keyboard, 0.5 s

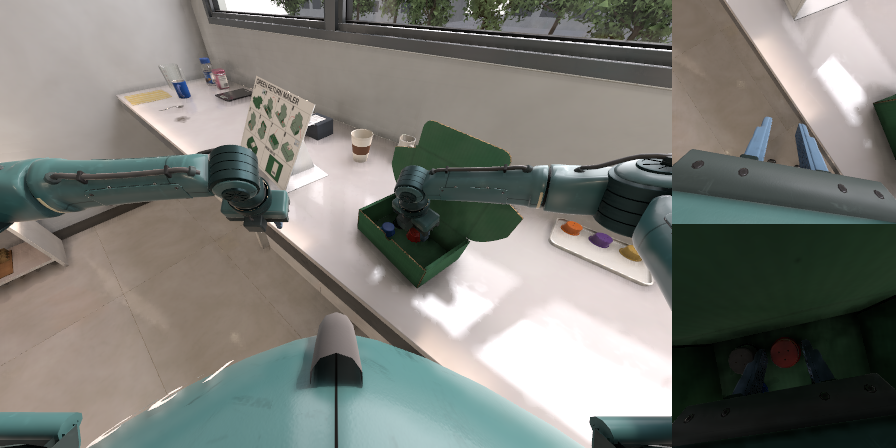R 226 467 426, 33 92 22, 55 0 -84, 48. L -151 361 354, -6 90 43, 100 5 2, 34. Base. Head 0 46. Camera 1325, 0 72 70, 100 0 0

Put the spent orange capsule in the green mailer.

R> d8 r110 s18
